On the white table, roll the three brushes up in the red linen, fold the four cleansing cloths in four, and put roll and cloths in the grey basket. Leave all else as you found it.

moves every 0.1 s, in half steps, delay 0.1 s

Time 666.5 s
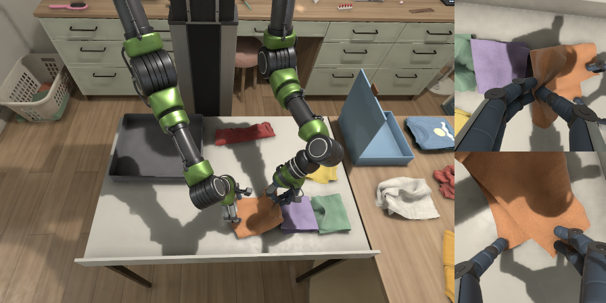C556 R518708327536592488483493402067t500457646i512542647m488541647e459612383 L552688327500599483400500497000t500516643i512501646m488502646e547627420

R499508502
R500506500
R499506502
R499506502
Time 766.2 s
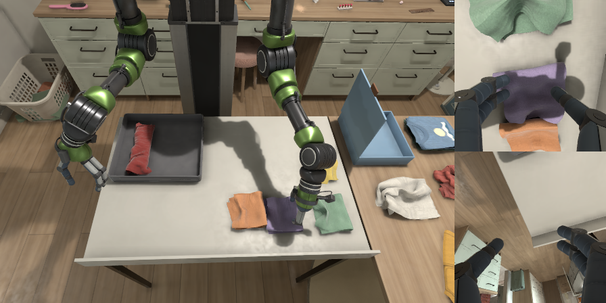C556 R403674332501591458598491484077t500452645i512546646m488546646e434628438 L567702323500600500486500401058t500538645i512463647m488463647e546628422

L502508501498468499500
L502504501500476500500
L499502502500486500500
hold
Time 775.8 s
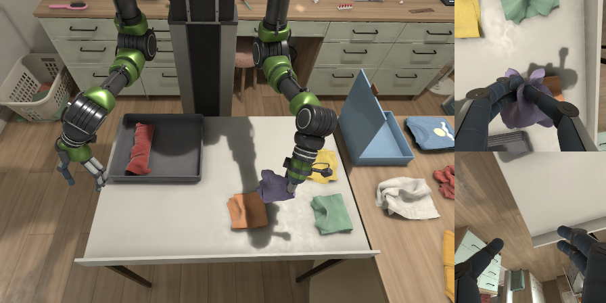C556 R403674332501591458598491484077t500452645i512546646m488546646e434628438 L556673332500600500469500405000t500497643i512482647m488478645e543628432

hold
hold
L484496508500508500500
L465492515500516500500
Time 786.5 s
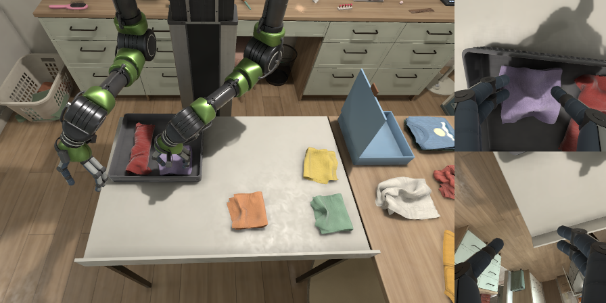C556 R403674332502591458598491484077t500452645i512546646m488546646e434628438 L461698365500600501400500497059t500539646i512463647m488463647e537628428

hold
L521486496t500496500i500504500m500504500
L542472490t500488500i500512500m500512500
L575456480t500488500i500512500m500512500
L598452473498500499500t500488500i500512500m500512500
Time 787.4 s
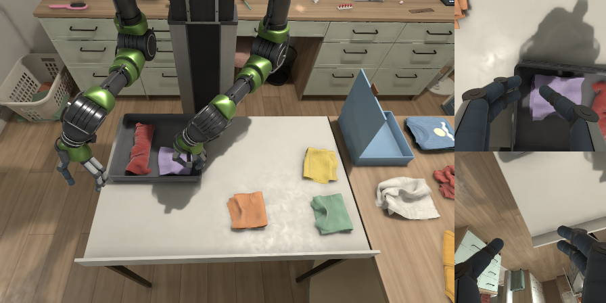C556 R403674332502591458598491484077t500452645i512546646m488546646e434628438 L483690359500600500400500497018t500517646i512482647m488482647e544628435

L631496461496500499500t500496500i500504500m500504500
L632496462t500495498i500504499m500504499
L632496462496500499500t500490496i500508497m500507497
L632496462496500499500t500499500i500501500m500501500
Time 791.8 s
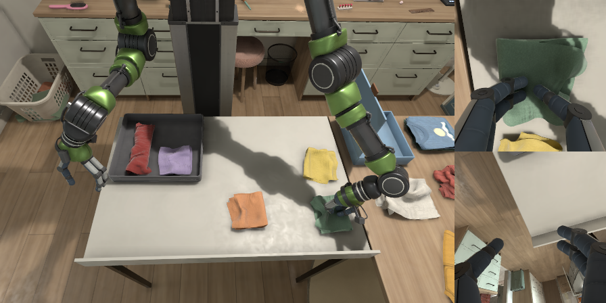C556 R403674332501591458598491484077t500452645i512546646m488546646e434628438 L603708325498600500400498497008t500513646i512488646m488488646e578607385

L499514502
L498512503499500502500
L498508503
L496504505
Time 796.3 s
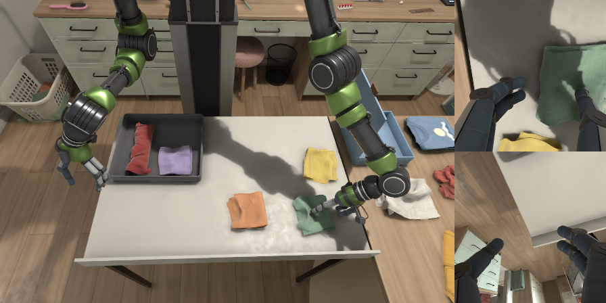C556 R403674332501591458598491484077t500452645i512546646m488546646e434628438 L603706325498600500400498497072t500575646i512486647m488487647e577608387

hold
hold
hold
L499494502501492498500t500495500i500479500m500479500
L496490502501482498500t500488500i500476500m500476500
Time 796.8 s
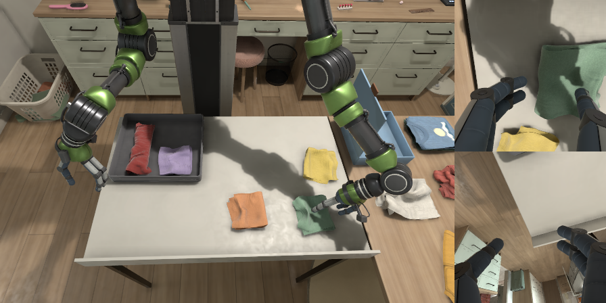C556 R403674332501591458598491484077t500452645i512546646m488546646e434628438 L603704325498600500400498497071t500575646i512487647m488487647e576610389

L492484501501470496500i500479499m500480499
L489480501501462496500t500490499m500490499
L486480502500456497500t500490499
L486484502500454497500t500489500
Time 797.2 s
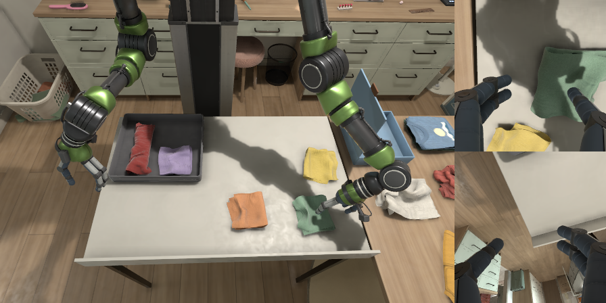C556 R403674332501591458598491484077t500452645i512546646m488546646e434628438 L602702325500600500402500481081t500562646i512464647m488464647e571615394

L486488502500452500500t500488500
L489492501500452500500t500488500
L489494501500452500500t500489500
L489496501498452499500t500489500
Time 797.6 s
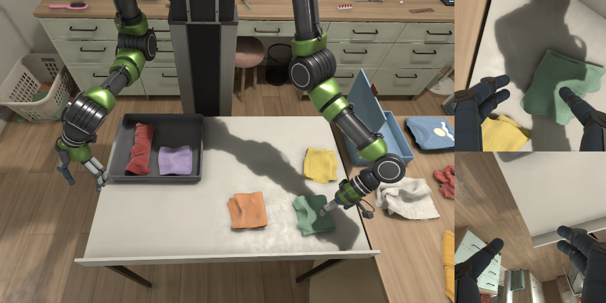C556 R403674332501591458598491484077t500452645i512546646m488546646e434628438 L600700325500600501409500459069t500549646i512463647m488463647e568618399

L486496502498452499500t500497500i500504500m500503500
L486496502498452499500t500498500i500501500m500499500
L486496502500454500500t500497500i500503500m500502500
L489496501500454500500t500497500i500498500m500499500
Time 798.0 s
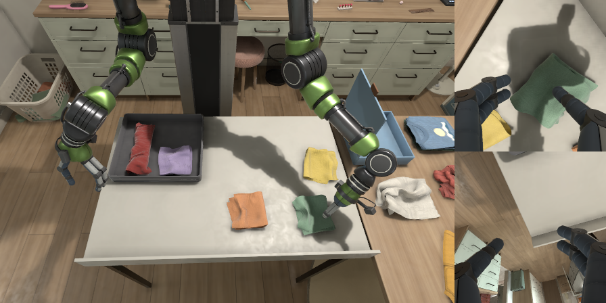C556 R403674332501591458598491484077t500452645i512546646m488546646e434628438 L598700325500600501426501433060t500541646i512465647m488464647e562622406

L490498500500454500500
L490498500498452499500i500498500
L490500500498452499500
L490500503498452499500
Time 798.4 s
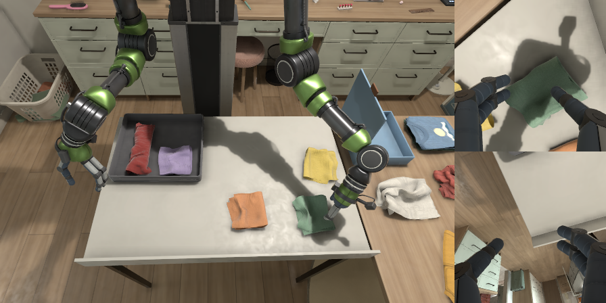C556 R403674332501591458598491484077t500452645i512546646m488546646e434628438 L597699325500600501446501416058t500539646i512463647m488464647e559624410

L490502503498454499500
L493504502498454499500
L492508501500454500500
L494510501500454500500
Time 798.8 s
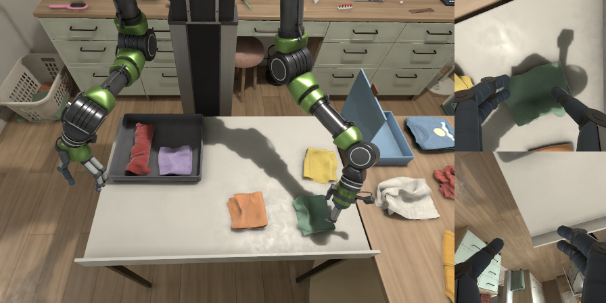C556 R403674332501591458598491484077t500452645i512546646m488546646e434628438 L595700325501600500470501405058t500539646i512463647m488464647e555625413

L493512502500456500500
L494512501498460499500
L496510502498468499500
L498506503498476499500
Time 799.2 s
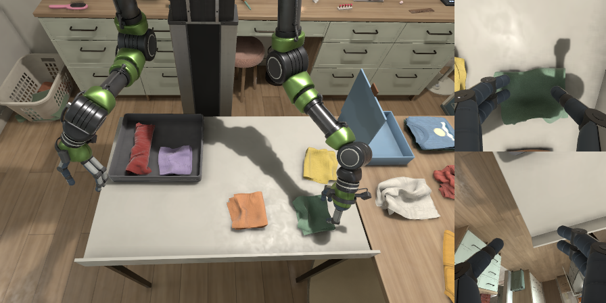C556 R403674332501591458598491484077t500452645i512546646m488546646e434628438 L594702325500600501494501400058t500539646i512463647m488464647e553626415

L498504503500486500500
hold
hold
hold
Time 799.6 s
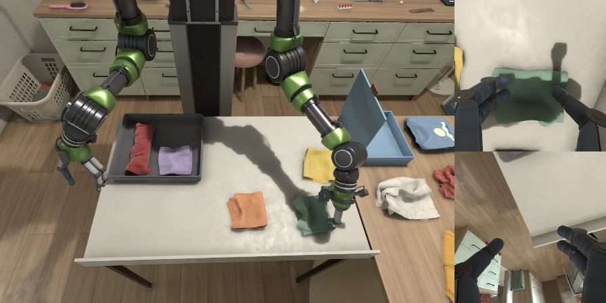C556 R403674332501591458598491484077t500452645i512546646m488546646e434628438 L594703325500600501502501400058t500539646i512463647m488464647e553626415

hold
L502512501498498499500
L502524501
L500524503
hold
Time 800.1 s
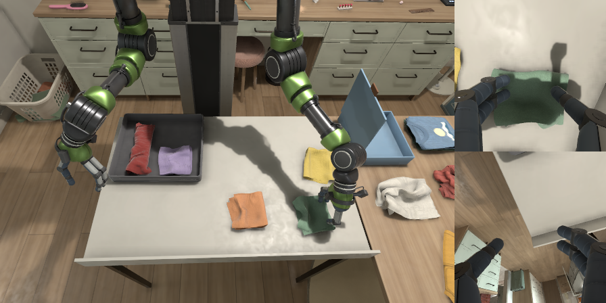C556 R403674332501591458598491484077t500452645i512546646m488546646e434628438 L594705325500600500503500400058t500539646i512463647m488464647e553626415

L499504502
hold
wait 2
L500504503
L500512503499500502500
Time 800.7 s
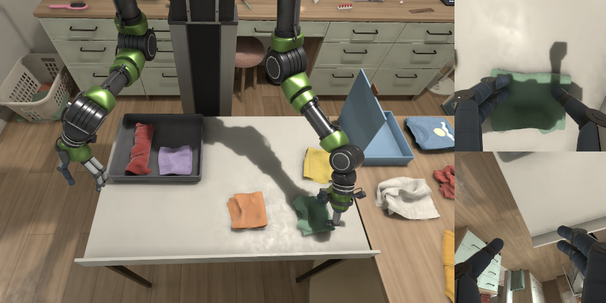C556 R403674332501591458598491484077t500452645i512546646m488546646e434628438 L594707325501600500503500400058t500539646i512463647m488464647e553626415

L500520503
L500524503499502502500
L499522502
L499518502
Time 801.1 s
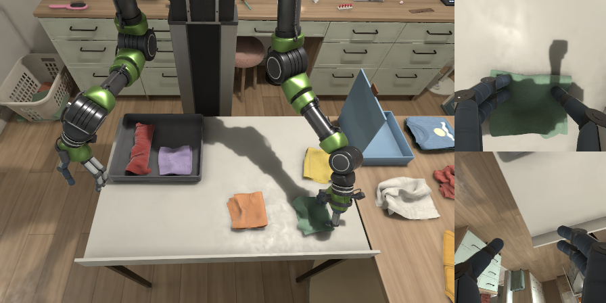C556 R403674332501591458598491484077t500452645i512546646m488546646e434628438 L594709325500600500503500400058t500538646i512463647m488463647e554626414

L499514502
L500508503500500500500
hold
Li500501500
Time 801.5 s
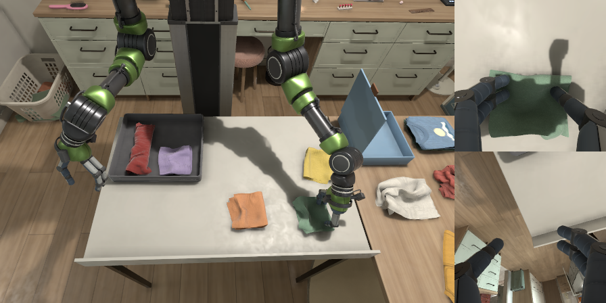C556 R403674333502591458598491484077t500452645i512546646m488546646e434628438 L594709324500600500503500400058t500538646i512462646m488463646e554625413

hold
Li500501501
hold
Li500502501m500501502
Lt500496500i500505500m500504501
L498506503t500495500m500505501
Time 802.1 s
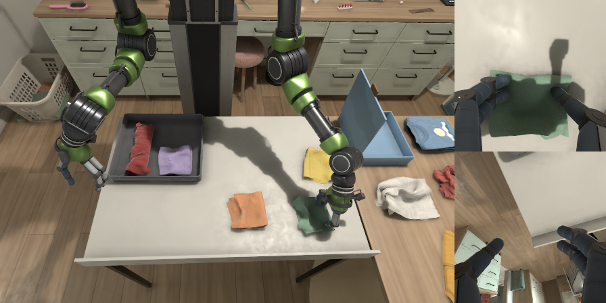C556 R403674332502591458598491484077t500452645i512546646m488546646e434628438 L594709324500600500503500400058t500538646i512463647m488463646e554626413

Li500505500m500505500
Lt500495500i500505500m500505500
L499506502t500495500i500505500m500505500
L499504502t500495500i500505500m500505500
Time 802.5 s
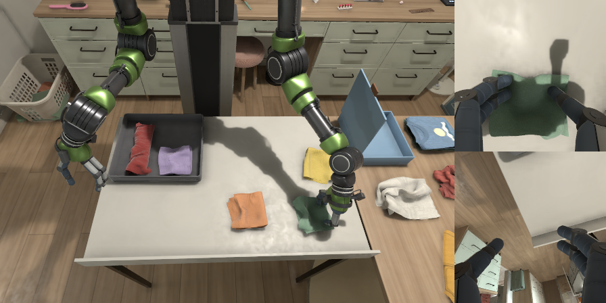C556 R403674332501591458598491484077t500452645i512546646m488546646e434628438 L594709325500600500503500400049t500532646i512466647m488466646e554626413

Lt500495500i500506500
Lt500495500m500505501
Lt500495500i500506500
L499506504t500495500i500506500m500505501
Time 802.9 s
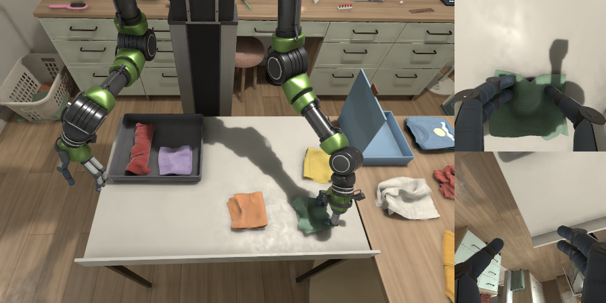C556 R403674332501591458598491484077t500452645i512546646m488546646e434628438 L594709324500600500503500400042t500528646i512470647m488468647e554626413

Lt500494500i500506500m500505500
Lt500494500i500506500m500506500
L499506502t500494500i500506500
L499504502t500494500i500506500m500505500
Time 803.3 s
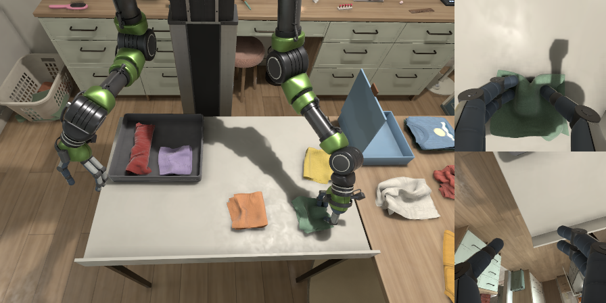C556 R403674332501591458598491484077t500452645i512546646m488546646e434628438 L594709325500600500503500400031t500521646i512476647m488471647e554626413

Lt500494500i500506500m500505500
Lt500494500i500506500m500505500
Lt500494499i500507499m500505500
Lt500493499i500507499m500505500
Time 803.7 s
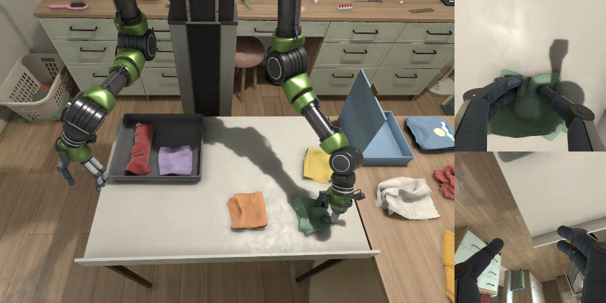C556 R403674332501591458598491484077t500452645i512546646m488546646e434628438 L594709325500600500503500400022t500516646i512480647m488475647e554626414

Lt500494499i500507499m500505500
L499506502t500494500m500505500
Lt500495500i500506500m500505500
Lt500499500i500506500m500505500
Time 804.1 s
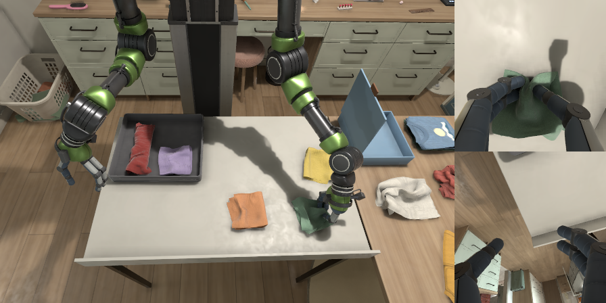C556 R403674332501591458598491484077t500452645i512546646m488546646e434628438 L594709325500600500503500400013t500511646i512484648m488479647e554626414

Li500504499m500505500
Li500502499m500506500
L500504503
Lt500495498i500505498m500503499
Lt500488495i500510496m500507497
L499506502t500483492i500515495m500512496
Lt500483491i500515494m500513495
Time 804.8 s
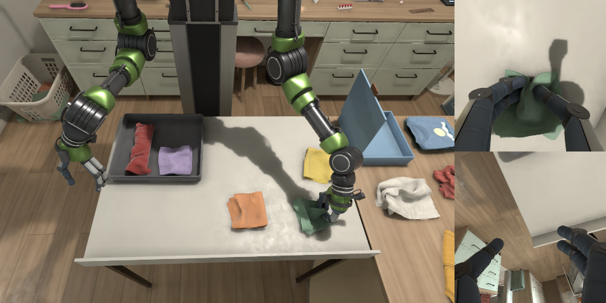C556 R403674332501591458598491484077t500452645i512546646m488546646e434628438 L594709324500600500503500400007t500509645i512488646m488482646e554626414

hold
Lt500486493i500512495
Lm500510497
L500506503
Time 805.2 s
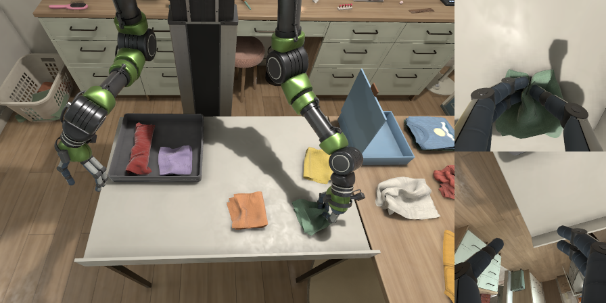C556 R403674332501591458598491484077t500452645i512546646m488546646e434628438 L594709324500600500503500400003t500507644i512489646m488484645e554626414

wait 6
L499506504
hold
hold
hold
hold
L500490503
L499478504
L496460505
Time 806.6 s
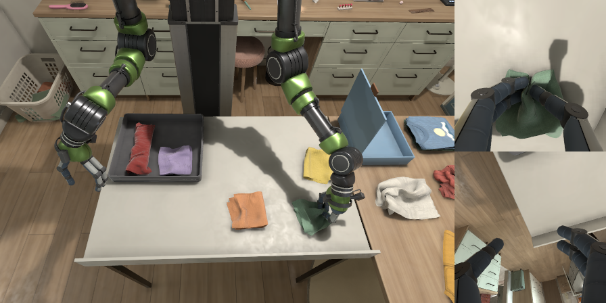C556 R403674332501591458598491484077t500452645i512546646m488546646e434628438 L594709325500600500503500400003t500507644i512489646m488485645e554626414

L493444505
L489432507500502500500
L488428508500504500500
L483428509500508500500
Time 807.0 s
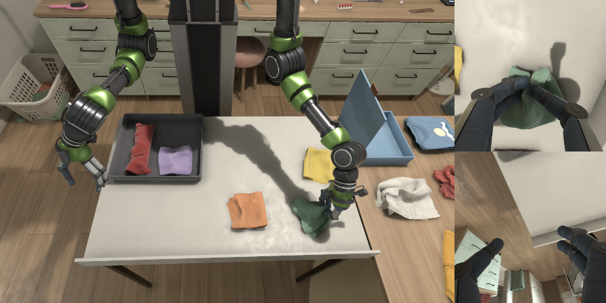C556 R403674332501591458598491484077t500452645i512546646m488546646e434628438 L594702325500600500502500400002t500507644i512489646m488485645e552626417

L480430512502512501500
L474432513502516501500
L472434516502518501500
L467440519500520500500
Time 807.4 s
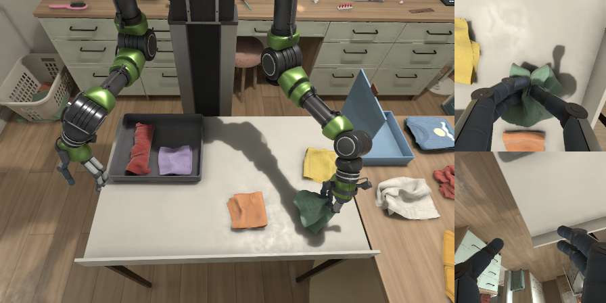C556 R403674332501591458598491484077t500452645i512546646m488546646e434628438 L590689327500600500495500400002t500507644i512489646m488485645e550627421

L463442521500522500500
L458448528500524500500
L455452531500526500500
L454460532500526500500
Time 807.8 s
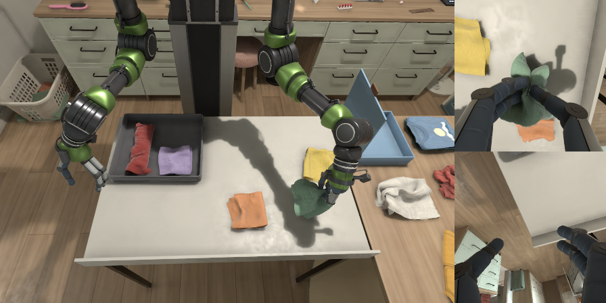C556 R403674332501591458598491484077t500452645i512546646m488546646e434628438 L585681330500600500485500401002t500507644i512489646m488485645e548628424

L457468532500524500500
L464476525502518501500
L474484520502514501500
L483488512
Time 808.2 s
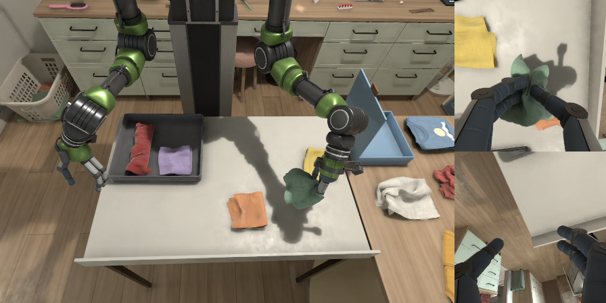C556 R403674332501591458598491484077t500452645i512546646m488546646e434628438 L577675335500600500471500404002t500507644i512489646m488485645e545628429

hold
hold
hold
hold
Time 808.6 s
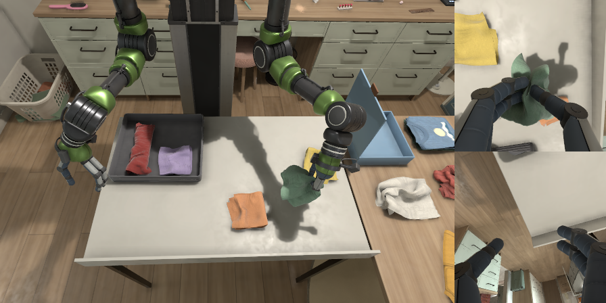C556 R403674332501591458598491484077t500452645i512546646m488546646e434628438 L576674336500600501468500405002t500507644i512489646m488485645e545628430

hold
hold
hold
hold
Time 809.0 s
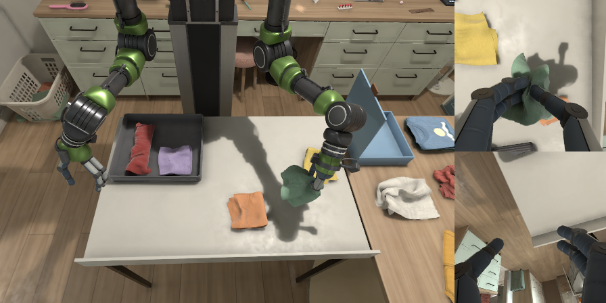C556 R403674332501591458598491484077t500452645i512546646m488546646e434628438 L576674336500600501468501405002t500507644i512489646m488485645e545628430

hold
hold
hold
hold
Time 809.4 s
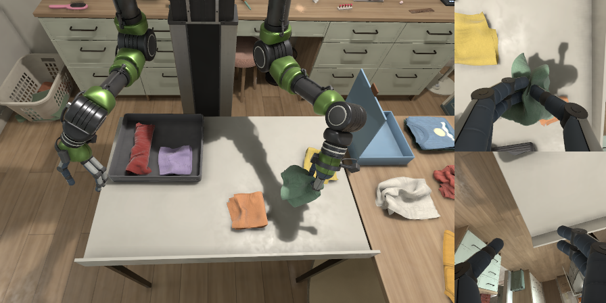C556 R403674332501591458598491484077t500452645i512546646m488546646e434628438 L576674336500600501468501405002t500507644i512489646m488485645e545628430

hold
hold
hold
L486496512500506500500
L467494522499512502500
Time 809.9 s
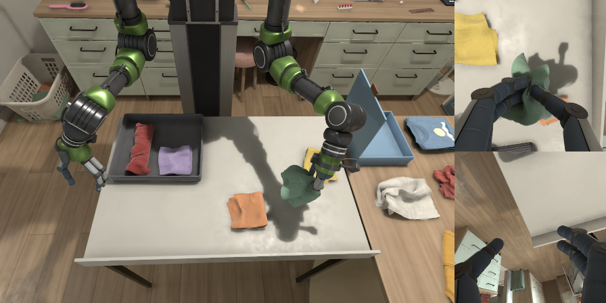C556 R403674332501591458598491484077t500452645i512546646m488546646e434628438 L576674336500600501468501405002t500507644i512489646m488485645e545628430

L442490538499520502500
L426488548500526500500
L415486555498530499500
L411486557500532500500
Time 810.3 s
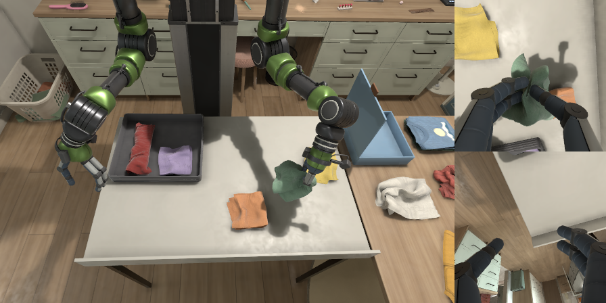C556 R403674332501591458598491484077t500452645i512546646m488546646e434628438 L568673340500600500460500408002t500507644i512489646m488485645e542628435

L410486559499532502500
L410488559499532502500
L410490559499532502500
L408490557500532500500
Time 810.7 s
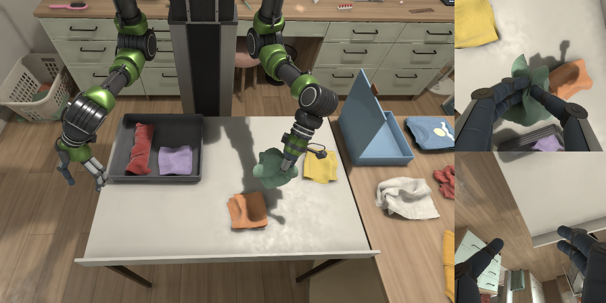C556 R403674332501591458598491484077t500452645i512546646m488546646e434628438 L554671349500600500444500417002t500507644i512489646m488485645e539627446

L408490557502530501500
L408492557502530501500
L410494559500530503500
L410496559499530502500
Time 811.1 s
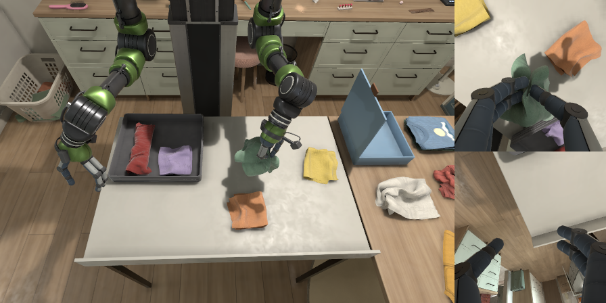C556 R403674332501591458598491484077t500452645i512546646m488546646e434628438 L537669360500600500429500429002t500506644i512489646m488485645e541625458

L410496559499530502500
L410496559500530500500
L410498559502530501500
L410498556502530501500
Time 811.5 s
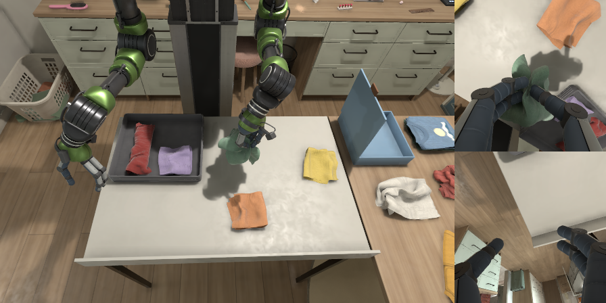C556 R403674332501591458598491484077t500452645i512546646m488546646e434628438 L522669369501600500418500442002t500506644i512489646m488485645e548623465

L410500556500532503500
L408500555499532502500
L408502555499532502500
L408502555502532501500
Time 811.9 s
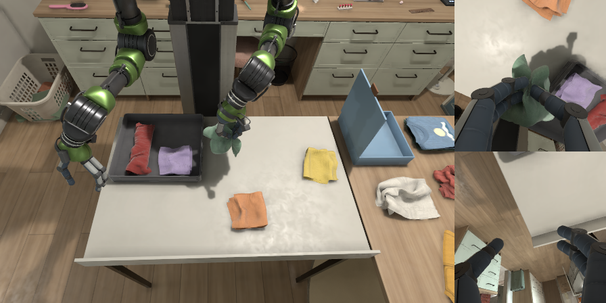C556 R403674332501591458598491484077t500452645i512546646m488546646e434628438 L507669378500600499409500458002t500506644i512489646m488486645e557622464

L408504555502532501500
L407504556502532501500
L408504557500532503500
L410504559500530503500
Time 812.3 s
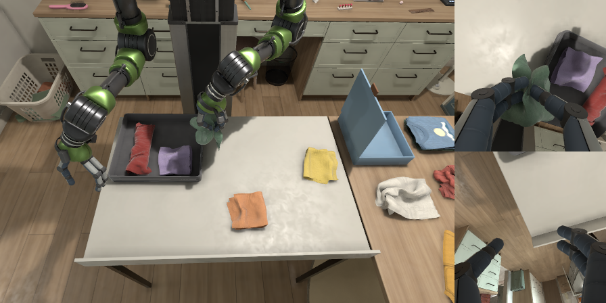C556 R403674332501591458598491484077t500452645i512546646m488546646e434628438 L494669385501600500404500472002t500506644i512489646m488486645e562623459

L412504563500526503500
L413506564500524500500
L418510568500522500500
L423518571500520500500
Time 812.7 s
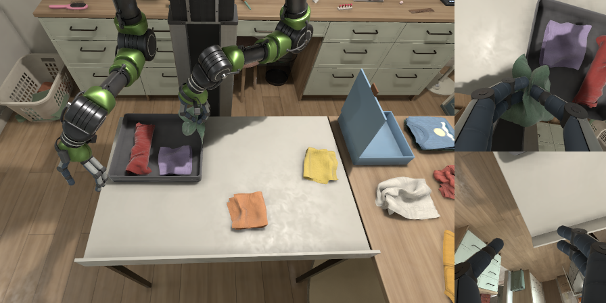C556 R403674332501591458598491484077t500452645i512546646m488546646e434628438 L478670396500600499401500490002t500506644i512489646m488486645e564625448

L429526574502516501500
L433538572502514501500
L446556552500506503500
L462576529
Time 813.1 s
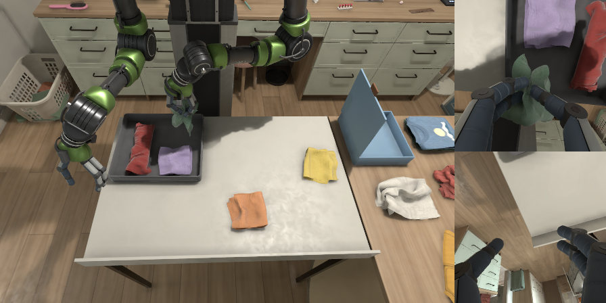C556 R403674332501591458598491484077t500452645i512546646m488546646e434628438 L467674406500600499400500498002t500506644i512489646m488486645e563626442

L478588498502496501500
L489590476
L494584459
L495574452
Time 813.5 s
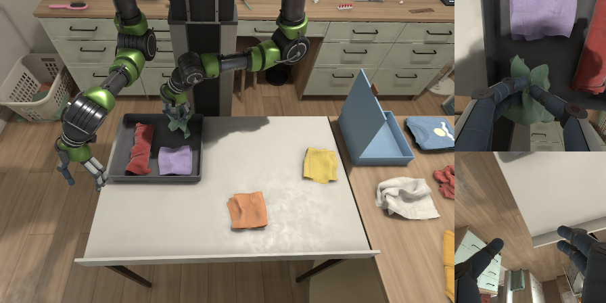C556 R403674332501591458598491484077t500452645i512546646m488546646e434628438 L462687408500600500400500498002t500506644i512489646m488486645e560627440

L494558459
L495544471
hold
L499512494
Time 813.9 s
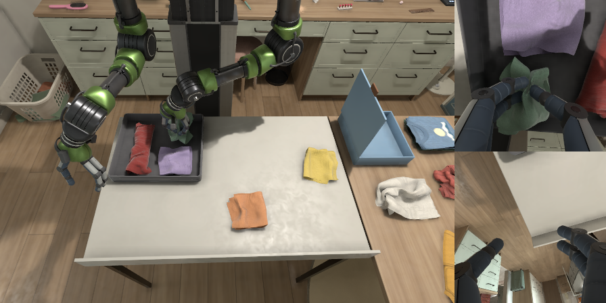C556 R403674332501591458598491484077t500452645i512546646m488546646e434628438 L461698401500600500400500497002t500506644i512489646m488486645e555628439

hold
hold
hold
L500490503
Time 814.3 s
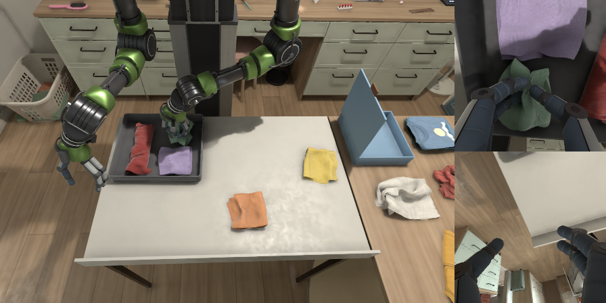C556 R403674332501591458598491484077t500452645i512546646m488546646e434628438 L461699400500600500400500497002t500506644i512489646m488486645e554628439

L502478504
L503464505
L504454508497498500500
L508448512
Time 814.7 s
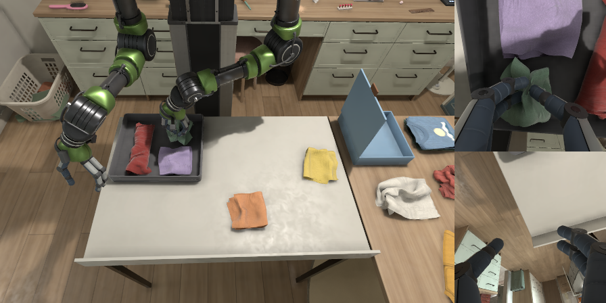C556 R403674332501591458598491484077t500452645i512546646m488546646e434628438 L461696400500600500400500498002t500506644i512489646m488486645e555628439

L510448516
L517450521500500500500
L519454525
L522460527
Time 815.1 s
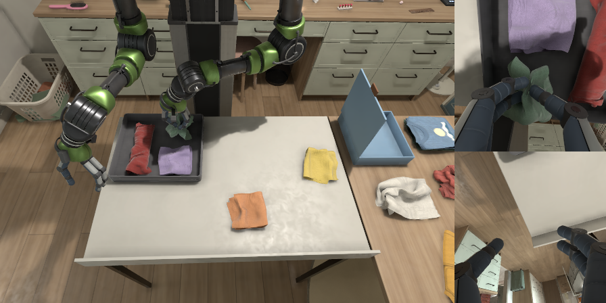C556 R403674332501591458598491484077t500452645i512546646m488546646e434628438 L462688403500600499400500497002t500506644i512489646m488486645e558627440

L523466529
L519474525
L515482520
L508490512
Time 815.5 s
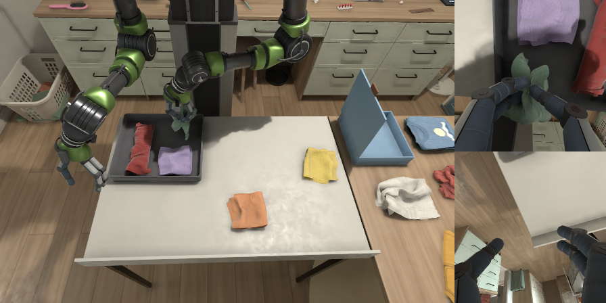C556 R403674332501591458598491484077t500452645i512546646m488546646e434628438 L466682407499600499400499497002t500506644i512489646m488486645e563626442

hold
hold
hold
hold
